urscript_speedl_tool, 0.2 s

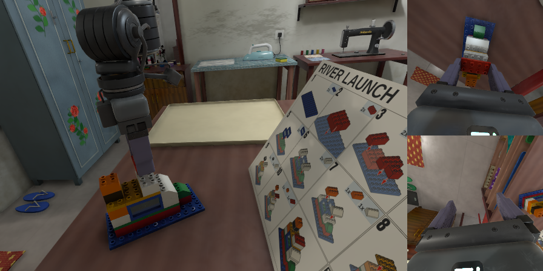R -483 139 383, 0 100 0, 94 0 35, 94. L -134 211 351, 0 100 1, 43 1 -90, 63. Base. Camera 351, -4 45 89, 100 9 0

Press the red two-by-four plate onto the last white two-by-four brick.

speedl(in_tool([0.000, 0.000, 0.000, 0.00, 0.00, 0.00]), a=5) # right
rq_move(0) # right
speedl(in_tool([-0.001, 0.001, 0.011, 0.00, 0.01, -0.01]), a=5) # left
rq_move(116) # left
set_base([0.000, 0.000, 0.00])
